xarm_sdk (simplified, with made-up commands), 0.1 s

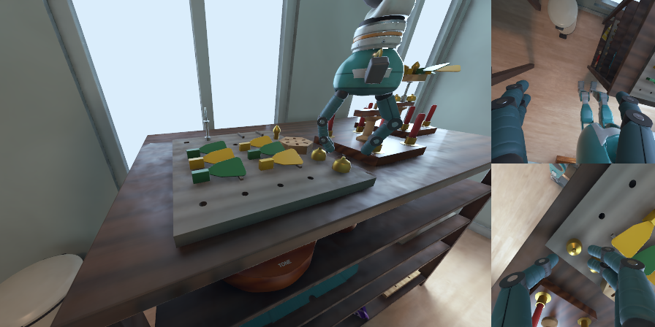R 305 -378 73, -1 0 -100, 85 53 -1, 44, tips 0 -31 145, 12 30 147, -12 30 147. L 472 243 299, 0 0 -100, 0 -100 0, 126, tips 0 75 145, 12 -74 147, -12 -74 147. Base. Head -35 25. Camera 175 -53 171, 74 -52 -42, -57 -82 0
right.set_servo_cartesian([305.0, -378.4, 72.9, -179.6, -0.5, 121.9])
right.set_gripper_position(294)
right.move_thumb(0.0, -31.1, 145.2)
right.move_index(11.5, 29.9, 147.0)
right.move_middle(-11.5, 29.5, 146.5)
left.set_servo_cartesian([472.4, 243.3, 299.1, 180.0, 0.2, 0.0])
left.set_gripper_position(850)
left.move_thumb(0.0, 75.1, 145.4)
left.move_index(11.5, -74.0, 146.6)
left.move_middle(-11.5, -74.0, 146.6)
base.move(0.0, 0.0, 0.0)
head.move(-35.0, 25.0)

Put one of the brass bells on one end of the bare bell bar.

right.set_servo_cartesian([303.4, -375.5, 58.4, -179.6, -0.5, 121.9])
right.set_gripper_position(232)
right.move_thumb(0.0, -26.1, 145.2)
right.move_index(11.5, 23.9, 146.0)
right.move_middle(-11.5, 24.5, 146.5)
base.move(-0.1, -0.1, 0.0)
head.move(-34.9, 25.0)
